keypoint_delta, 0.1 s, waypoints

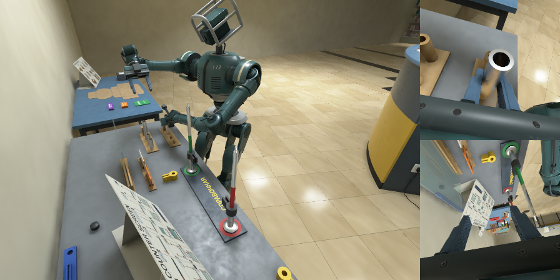R -324 321 988, 34 71 -61, 88 -2 47, 66. L -286 632 1248, -38 57 73, 88 -1 47, 24. Base. Camera 721, 0 52 85, 100 0 0

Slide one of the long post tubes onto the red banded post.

R501500500499500500499501500 L500471499480502488522502510 B500500500
